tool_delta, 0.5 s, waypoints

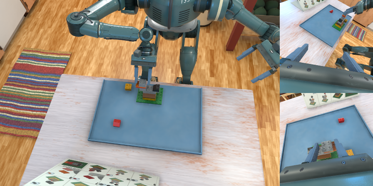R -40 839 539, -11 70 -71, -99 0 16, 48. L 400 758 531, -74 64 -20, -27 -1 96, 110. Base. Camera 1735, -5 87 49, 100 6 0

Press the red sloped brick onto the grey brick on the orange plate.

R558534526499501500500 L500500500
